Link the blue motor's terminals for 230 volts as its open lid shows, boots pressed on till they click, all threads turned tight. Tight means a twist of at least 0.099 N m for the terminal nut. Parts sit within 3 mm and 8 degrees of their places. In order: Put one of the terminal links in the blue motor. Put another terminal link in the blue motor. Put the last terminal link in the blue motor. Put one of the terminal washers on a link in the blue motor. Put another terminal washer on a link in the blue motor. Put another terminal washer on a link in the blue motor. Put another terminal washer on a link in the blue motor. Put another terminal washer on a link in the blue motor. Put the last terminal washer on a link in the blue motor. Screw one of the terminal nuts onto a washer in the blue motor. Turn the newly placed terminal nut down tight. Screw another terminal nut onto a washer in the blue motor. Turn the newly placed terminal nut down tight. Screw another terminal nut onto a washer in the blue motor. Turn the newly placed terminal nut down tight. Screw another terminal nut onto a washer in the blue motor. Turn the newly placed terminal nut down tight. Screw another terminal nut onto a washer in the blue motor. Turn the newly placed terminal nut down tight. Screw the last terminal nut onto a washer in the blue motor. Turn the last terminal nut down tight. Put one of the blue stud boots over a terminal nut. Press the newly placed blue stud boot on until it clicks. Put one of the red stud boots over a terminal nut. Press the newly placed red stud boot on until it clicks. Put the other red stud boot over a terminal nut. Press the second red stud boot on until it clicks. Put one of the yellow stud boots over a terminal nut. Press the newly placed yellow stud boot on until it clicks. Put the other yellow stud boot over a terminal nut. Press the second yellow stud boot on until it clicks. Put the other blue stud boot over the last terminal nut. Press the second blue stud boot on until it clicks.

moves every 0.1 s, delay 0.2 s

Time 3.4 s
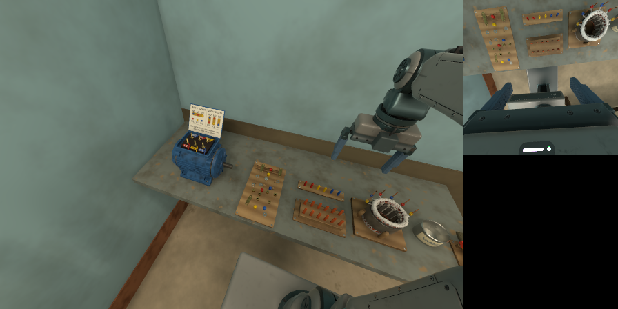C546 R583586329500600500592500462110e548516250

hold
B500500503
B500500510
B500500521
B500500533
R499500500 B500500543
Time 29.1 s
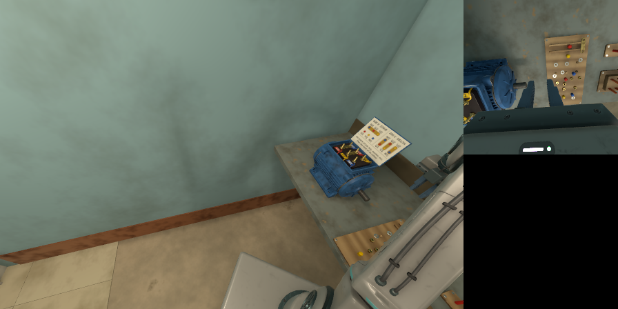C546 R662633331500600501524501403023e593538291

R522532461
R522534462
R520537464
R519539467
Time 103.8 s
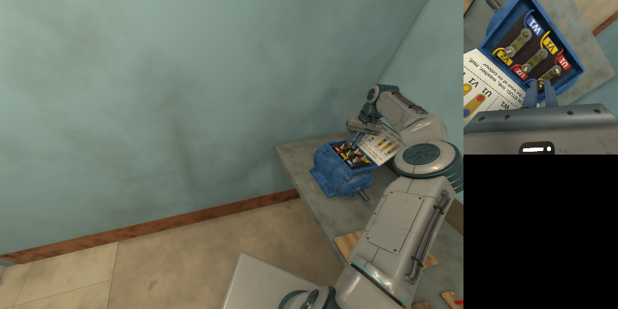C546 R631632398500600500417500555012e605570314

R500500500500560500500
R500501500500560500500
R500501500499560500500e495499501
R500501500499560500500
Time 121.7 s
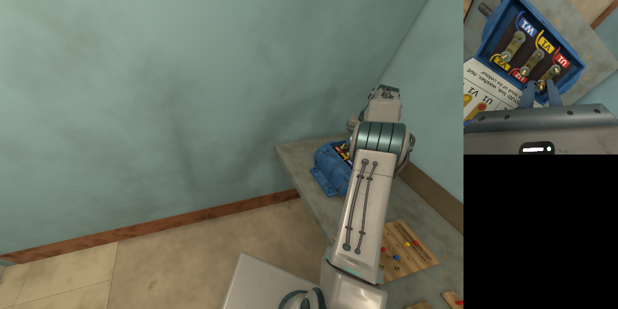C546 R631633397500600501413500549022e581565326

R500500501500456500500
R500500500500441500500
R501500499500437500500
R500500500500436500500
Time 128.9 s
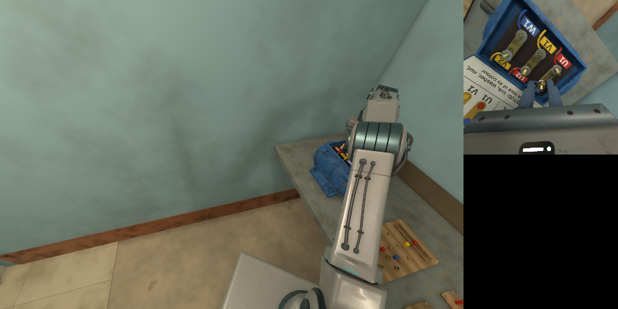C546 R631634398501600500412501547023e581566326

R500493499
R500485498
R501475492500497500500
R501471484500493500500
R501475468500486500500
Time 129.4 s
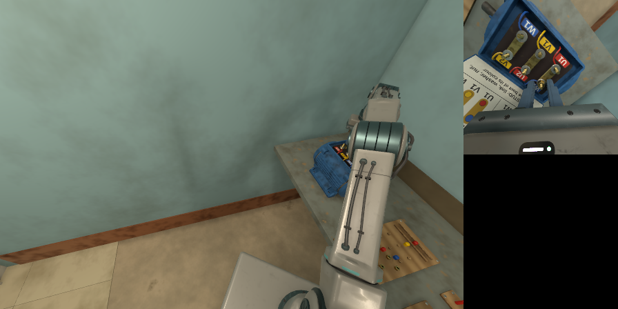C546 R631630397501600500411501546023e580563325

R500484453500480500500
R500494444500473501500e493453460
R501500444500468501500e497460459
R501506445500463500500e499467461
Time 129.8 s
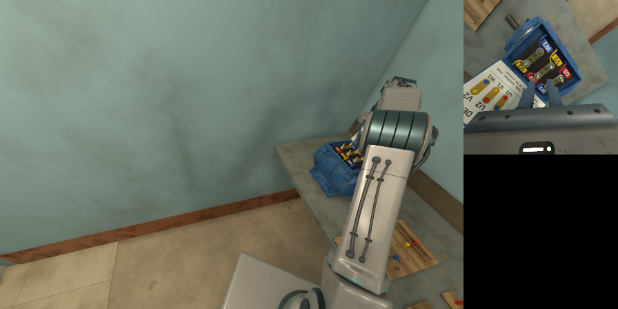C546 R632621382501600500403501526023e577546313

R501510445499458500500e500472463
R500512445499454500500
R501515446499451500500
R501517447500449501500
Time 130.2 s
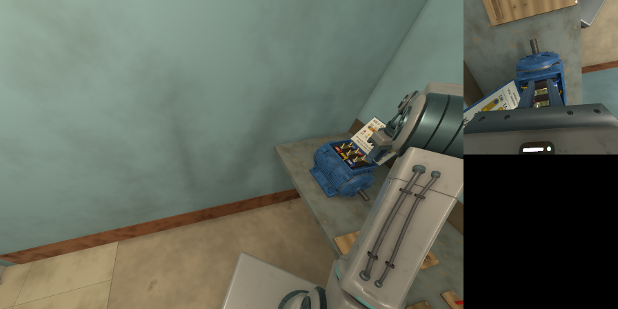C546 R633624360501600500404501471023e577534297

R501519448500447501500
R501521448500445500500
R501522449500444500500
R500524450500445500500
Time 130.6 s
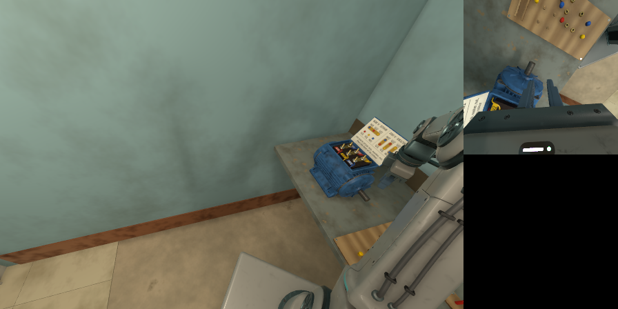C546 R633632338500600501448501415023e579528284

R501527451500446500500
R501529453499447500500
R501531454499449500500
R500534456500452500500
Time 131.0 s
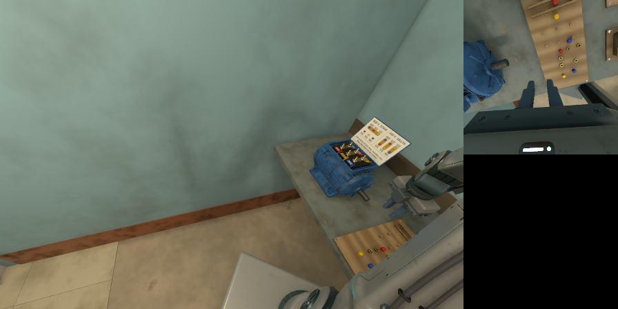C546 R633642317500600501523501403023e583526274

R500537459500455501500
R501540464500460500500
R501542469500464500500
R500540477500470500500
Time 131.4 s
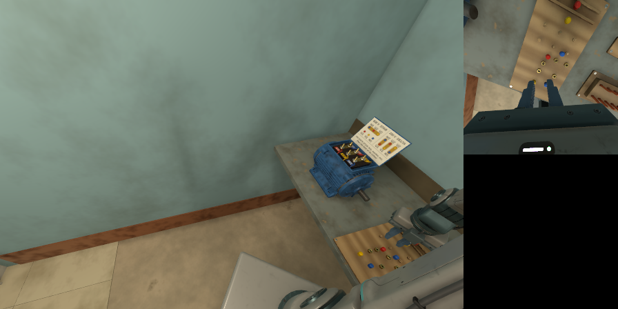C546 R634657300500600500578500438023e592529269

R500535485500476500500
R499527493500483500500
R500518497500489500500
R500509499
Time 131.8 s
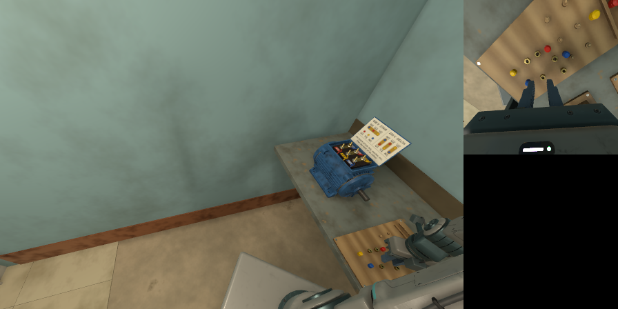C546 R634673291499600500596501473023e604536268

hold
R500500500500500499500
hold
hold
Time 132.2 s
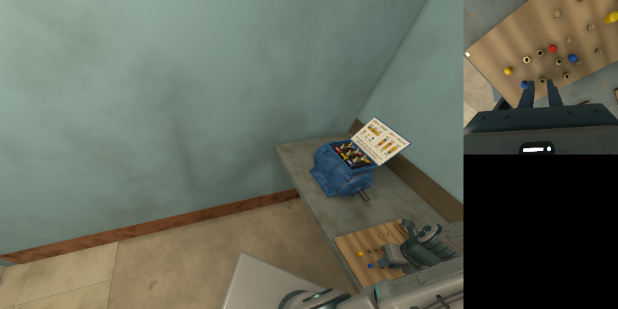C546 R634676291500600500598500480023e606538269

R501504500
R502509500
R502511500
R502511499500499500500
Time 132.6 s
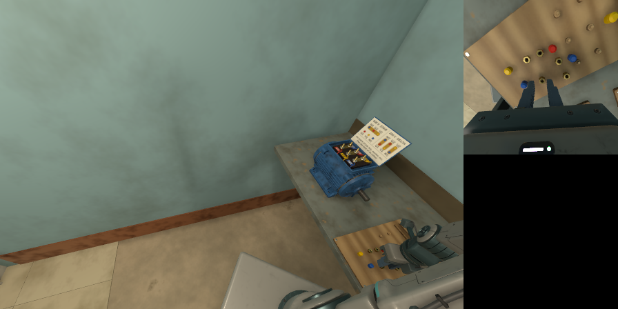C546 R634677291500600500598500480023e607539270

R501508499
R500506500
hold
hold
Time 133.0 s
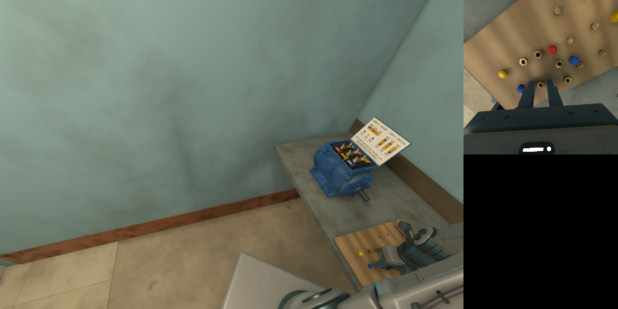C546 R635681291500600500598500480023e609541271

R500500500
R500500500500500500477
hold
hold
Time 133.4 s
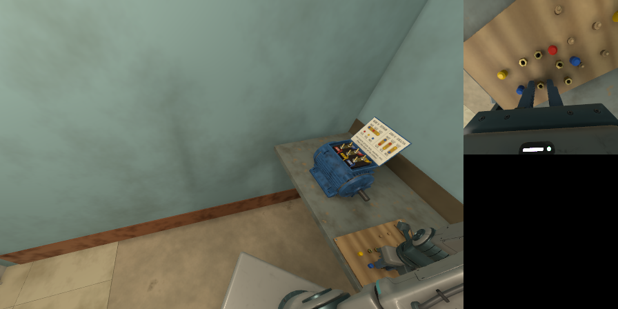C546 R635682291500600500598500480015e609541271

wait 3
R500493501
R499484503
R498472510
R498464518
